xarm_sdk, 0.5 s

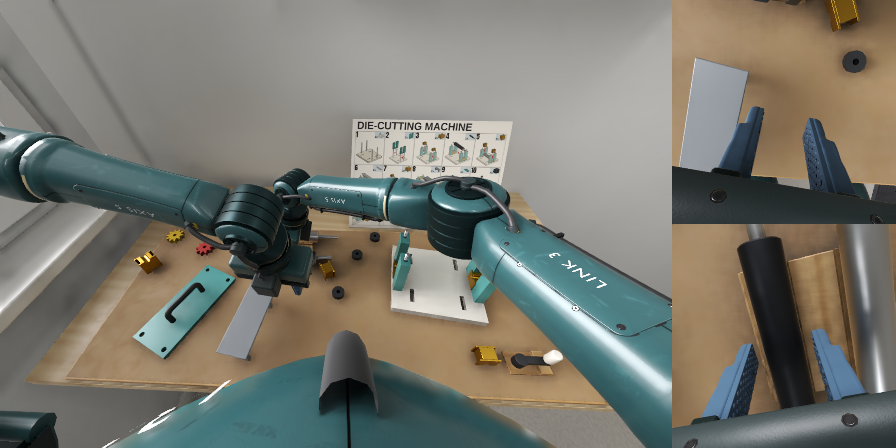R 496 134 43, 0 18 -98, 100 -1 0, 46. L 348 101 142, 19 -2 -98, -13 -99 -1, 34. Base. Camera 111 3 539, 71 2 -71, 3 -100 0
right.set_servo_cartesian([496.5, 134.3, 42.9, -179.7, -10.2, 89.6])
right.set_gripper_position(359)
left.set_servo_cartesian([347.5, 100.9, 142.0, -179.5, -11.0, -7.5])
left.set_gripper_position(267)
base.move(0.0, 0.0, 0.0)

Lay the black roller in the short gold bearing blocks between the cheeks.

right.set_servo_cartesian([496.3, 134.4, 43.0, -179.6, -10.3, 89.7])
right.set_gripper_position(0)
base.move(-0.1, 0.2, 0.0)
